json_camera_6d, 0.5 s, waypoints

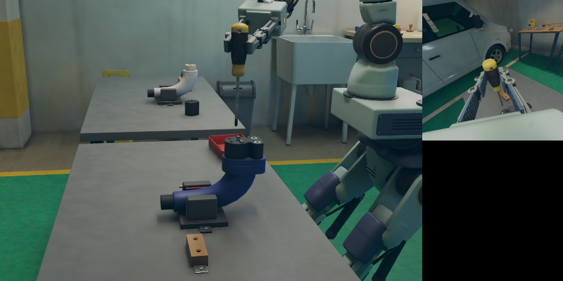R 58 -190 937, -36 52 -77, -93 -14 34, 32. Base. Camera 476, 2 -95 -30
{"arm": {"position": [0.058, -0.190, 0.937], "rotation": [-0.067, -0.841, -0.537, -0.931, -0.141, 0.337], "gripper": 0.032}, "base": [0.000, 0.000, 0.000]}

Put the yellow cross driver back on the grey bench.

{"arm": {"position": [0.057, -0.188, 0.937], "rotation": [-0.070, -0.840, -0.538, -0.932, -0.138, 0.336], "gripper": 0.000}, "base": [0.103, 0.053, -0.004]}
